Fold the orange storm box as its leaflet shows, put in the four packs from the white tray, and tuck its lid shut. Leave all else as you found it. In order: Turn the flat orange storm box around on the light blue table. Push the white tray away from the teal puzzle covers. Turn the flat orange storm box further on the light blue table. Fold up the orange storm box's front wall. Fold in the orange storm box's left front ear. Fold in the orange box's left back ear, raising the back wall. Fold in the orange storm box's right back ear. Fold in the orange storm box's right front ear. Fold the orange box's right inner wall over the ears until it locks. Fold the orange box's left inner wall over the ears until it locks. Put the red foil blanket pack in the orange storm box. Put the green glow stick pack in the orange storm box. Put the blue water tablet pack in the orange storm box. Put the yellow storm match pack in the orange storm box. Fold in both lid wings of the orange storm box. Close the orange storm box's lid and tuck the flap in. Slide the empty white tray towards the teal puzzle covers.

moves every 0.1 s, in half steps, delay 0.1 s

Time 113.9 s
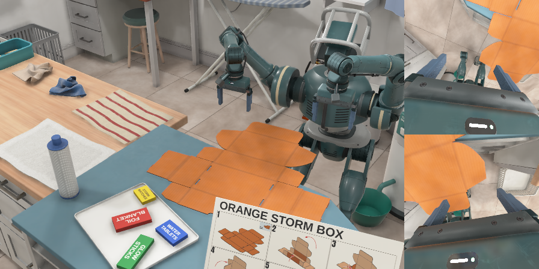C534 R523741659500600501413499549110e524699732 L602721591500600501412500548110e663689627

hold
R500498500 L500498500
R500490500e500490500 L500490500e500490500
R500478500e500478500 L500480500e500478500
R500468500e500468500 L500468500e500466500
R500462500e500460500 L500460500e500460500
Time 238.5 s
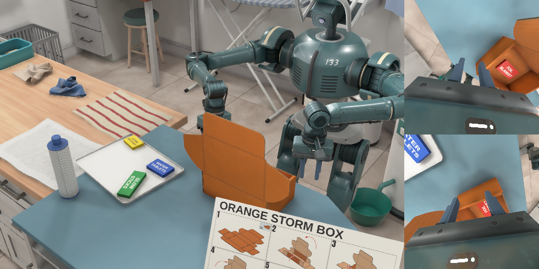C534 R500742593495598482585513551059e488700675 L573731534500600501402500522032e647676546

R417516562477528492500
R417518552477528492500
R416518525475528494500
R413520500475528494500
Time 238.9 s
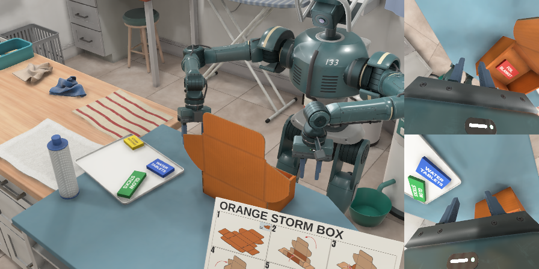C534 R483745606495594465594516530059e486704699 L573731534500600501402500522032e647676546

R411522473475528494500
R411522454475528494500
R410520440475528494500
R412520436475528494500
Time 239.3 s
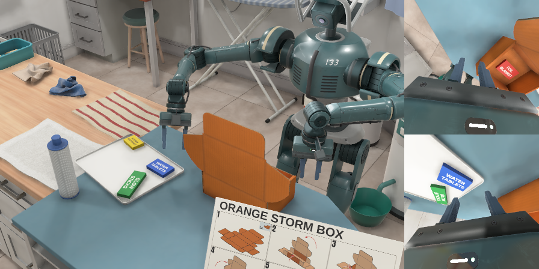C534 R464750602491586450599515507059e486708702 L573731534500600500402500522032e647676546

R412522436474528495500
R412522436472530495500
R412522436473530493500
R416520436475528494500
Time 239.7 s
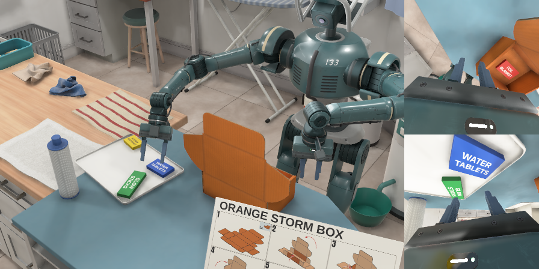C534 R445754589483576437598509484059e487713691 L573731534500600500402500522032e647676546

R428518445478524495500
R443516456482520497500
R468510473
R490502487496504500500
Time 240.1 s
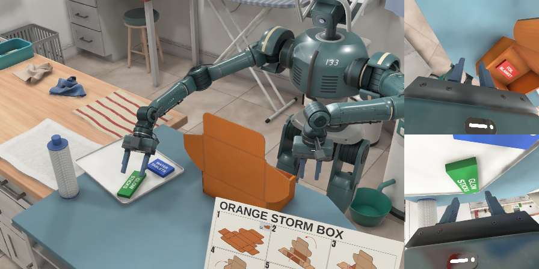C534 R429758578474566429594501466059e490717675 L573731534500600500402500522032e647676546

hold
hold
R505522498
R507544499
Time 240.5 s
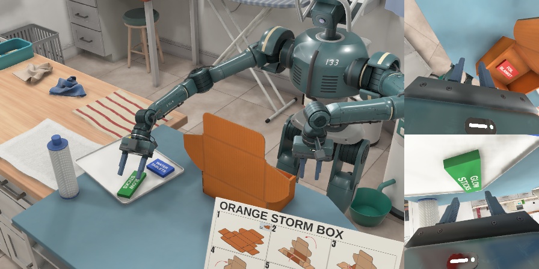C534 R428758576473564428594500465059e491717673 L573731534500600500402500522032e647676546

R505548498
R501536498
R503522499
hold
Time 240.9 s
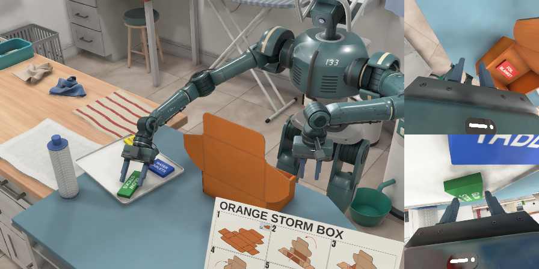C534 R429766576473564428594500465059e493721671 L573731534500600501402500522032e647676546

hold
R500504500503500499484
hold
hold
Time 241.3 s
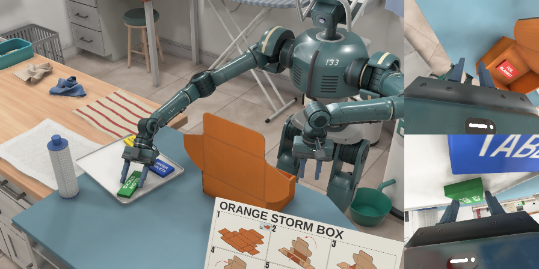C534 R429767576473564428594500465056e493721671 L573731534500600500402500522032e647676546

hold
R502500501
R502476501
R505448504
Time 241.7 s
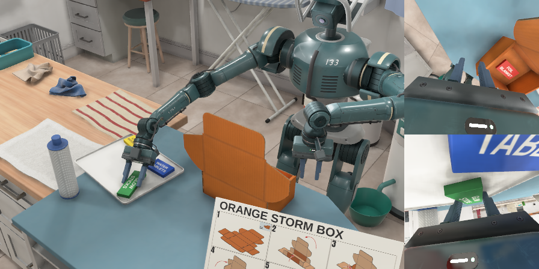C534 R429766576473565429594500465047e493721671 L573731534500600501402500522032e647676546

R522432516504492502500
R544436530507484503500
R567450546512476503500
R586462558514470502500
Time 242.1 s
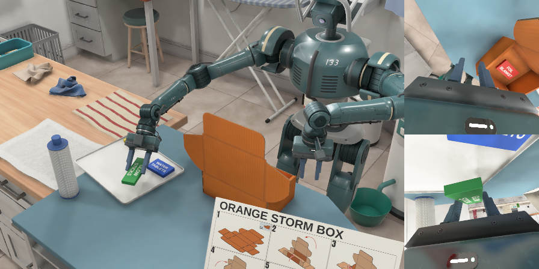C534 R435754580477567429596503471047e489716680 L573731534500600501402500522032e647676546

R596468565516466503500
R596468565517466505500
R596468565517466505500
R598468566518466503500
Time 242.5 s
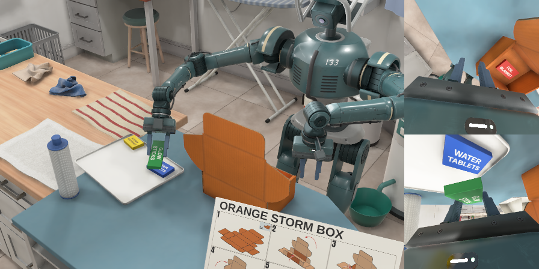C534 R455747594490575434599508494047e487712698 L573731534500600501402500522032e647676546

R600468562518466503500e503468555
R602466552518464503500
R603468524518464503500
R601472493518464503500
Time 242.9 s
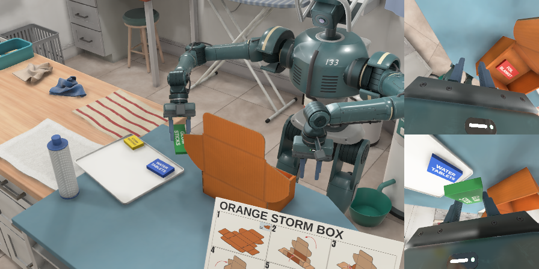C534 R475740606503582443597511520047e487706710 L573731534500600501402500522032e647676546

R598476459518466503500
R594478438518466503500
R591480428516468503500
R590482427516470503500
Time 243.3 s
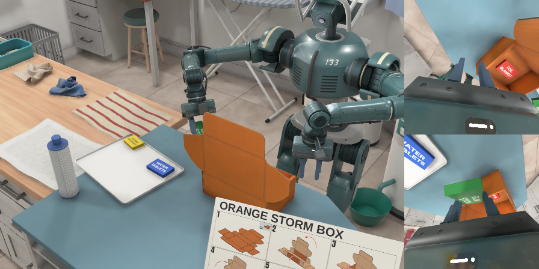C534 R495736597513589457589509544047e485704697 L573731534500600500402500522032e647676546

R586488426516470504500
R584498425516470504500
R581510422514470504500
R578518424514470504500
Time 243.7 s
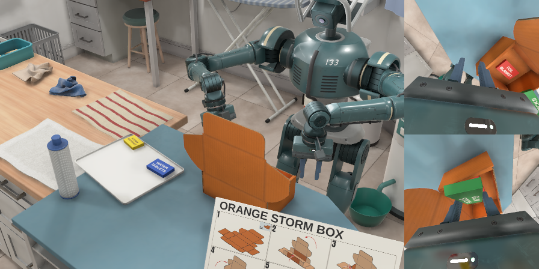C534 R513734581518594471577505563047e489702671 L573731534500600500402500522032e647676546

R569520429514472504500
R557518442511478505500
R534510467506488502500
R511502489
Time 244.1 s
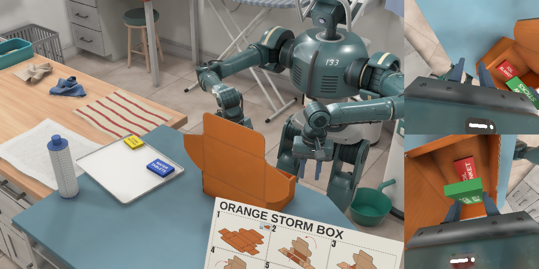C534 R527738567520597484564500577047e499700650 L573731534500600500402500522032e647676546

R498498499498500499500
hold
R500506500
R498530499
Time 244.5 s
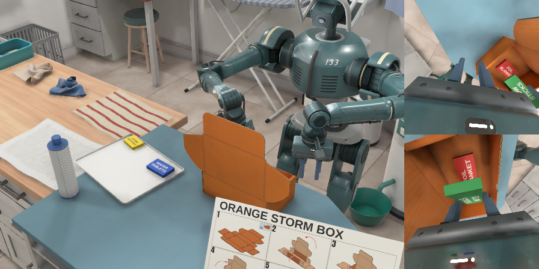C534 R527738567520597483564500577047e501700648 L573731534500600500403500522032e647676546

R496556498
R495574496
R496578494
R496574494
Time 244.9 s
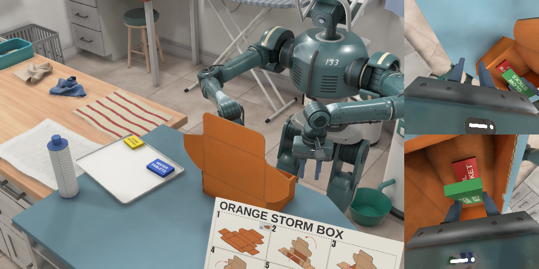C534 R526750566520597484564500577047e501705648 L573731534500600501402500522032e647676546

R497564497
R496550498
R498542499502500501514
R501524498
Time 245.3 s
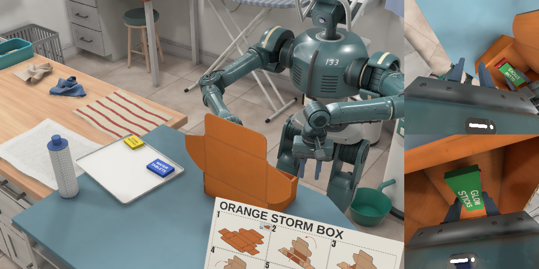C534 R525762566520596483564500577047e502711649 L573731534500600500402500522032e647676546

hold
hold
R500492500
R501458503
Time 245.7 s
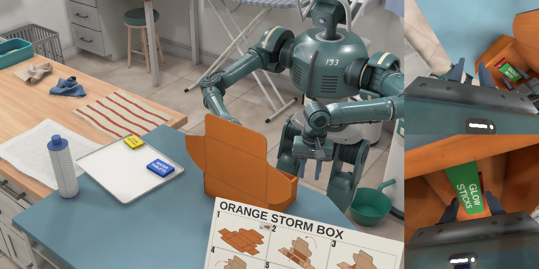C534 R526764566520597483564500577061e502713649 L573731534500600500402500522032e647676546

R501420507
R497404512
R490412519500500500507
R470442535504500502500
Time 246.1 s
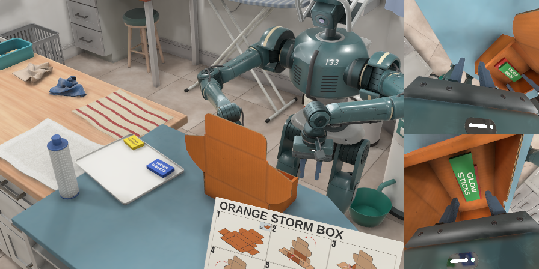C534 R525748567520597483564501577061e501706649 L573731534500600500402500522032e647676546

R447468553505500504500
R429490570506502507500
R416498580506502507500
R413502582508502508500
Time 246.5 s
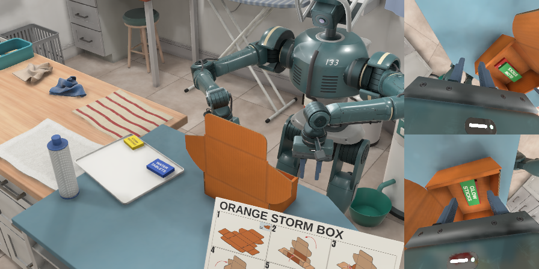C534 R514742579516598486564500576068e494702658 L573731534500600501402500522032e647676546

R413504582508502508500
R414508581508502508500
R411514577506500507500
R407520571508500508500
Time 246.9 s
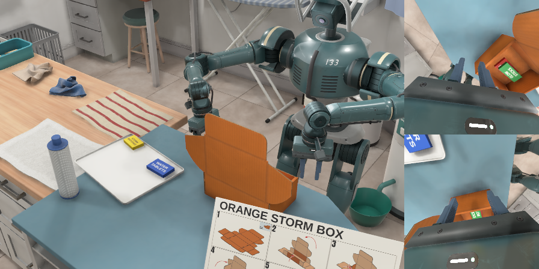C534 R495743597511599491565500576068e488702674 L573731534500600501402500522032e647676546

R401526558508502508500
R398536530508502508500
R394544505508502508500
R398548480508502508500
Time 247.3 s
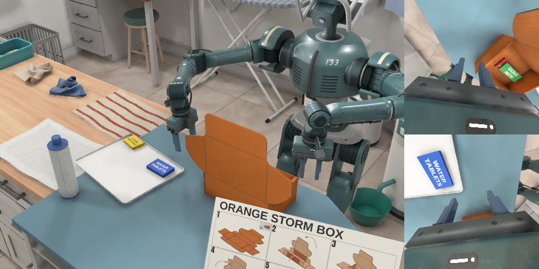C534 R474749607506600495566500575068e486702683 L573731534500600500402500522032e647676546

R403546467505502509500
R418540467505502509500
R434532472
R462518482
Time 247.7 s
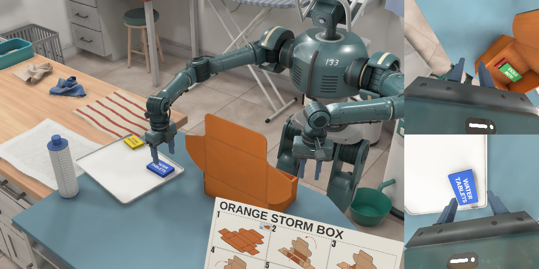C534 R455758601501600500567499574068e490704669 L573731534500600500402500522032e647676546

R487506490501500503500
hold
hold
hold
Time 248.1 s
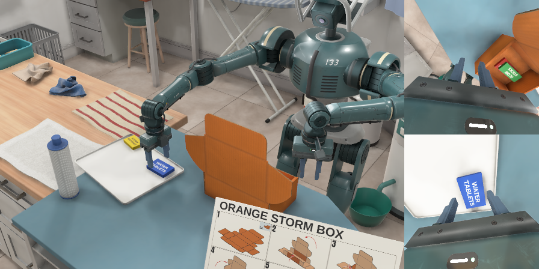C534 R452759600500600501567499574068e493704662 L573731534500600500402500522032e647676546

hold
R503522503
R507542505
R505546504
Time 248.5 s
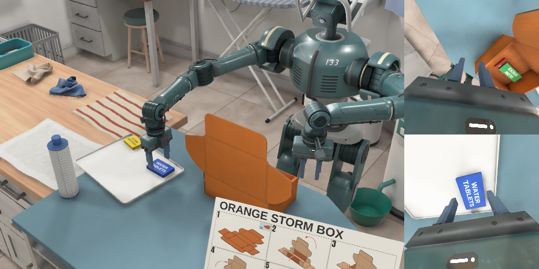C534 R452762600500600501567499574068e492704663 L573731534500600501402500522032e647676546

R499534502
R500520500
R500508500
hold
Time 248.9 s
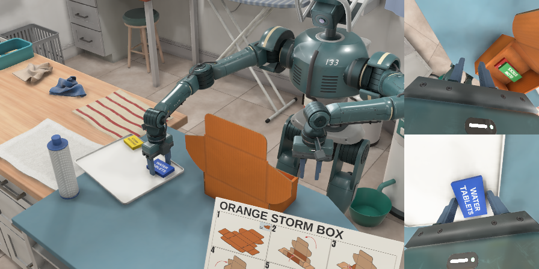C534 R453769600500600500567500574068e493708663 L573731534500600501402500522032e647676546

R500500500500502500487
hold
hold
hold
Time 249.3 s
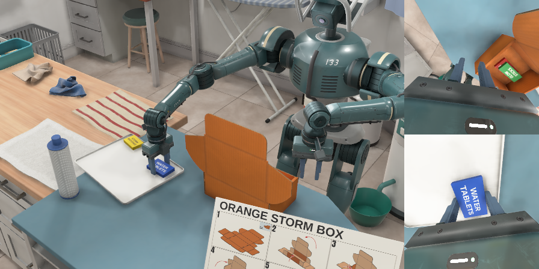C534 R452769600500600500568500573058e493708663 L573731534500600501402500522032e647676546

R500496500
R502474501
R506448501
R522434505
R540434513500498500500
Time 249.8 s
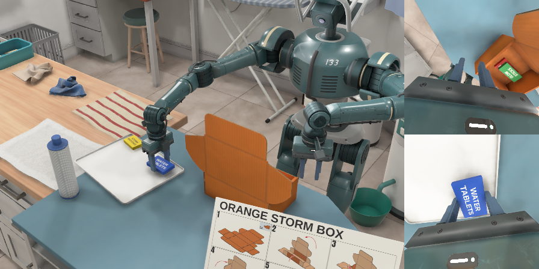C534 R453763600500600500568500573057e492706664 L573731534500600501402500522032e647676546

R562442522
R582450526500498500500
R595456523
R599458512e492484534
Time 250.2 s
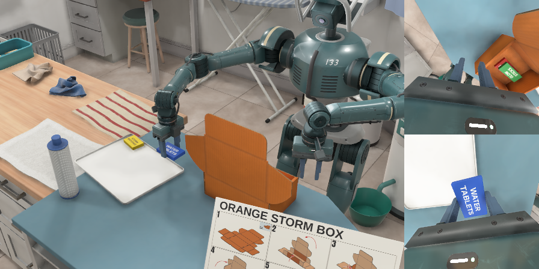C534 R465751604499600500567500574057e488702676 L573731534500600501402500522032e647676546

R600466490501498498500e499486502
R598474470e505488472
R594482449501498498500
R588486435
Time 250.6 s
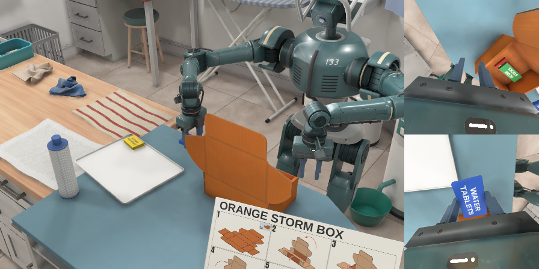C534 R486744603499600500566500575057e487699677 L573732534500600500402500522032e647676546

R586492430501498498500
R584492431500498500500
R582496430500498500500
R581500428498498499500
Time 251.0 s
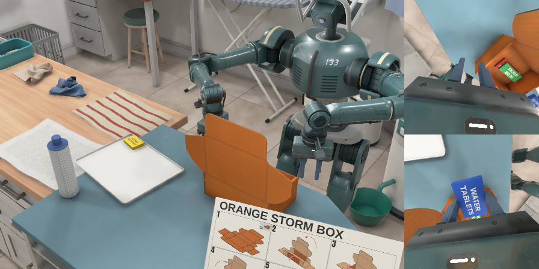C534 R504742589500600500565500576057e492698662 L573731534500600500402500522032e647676546

R578506424
R574510423500498500500
R567510430500498500500
R557508444
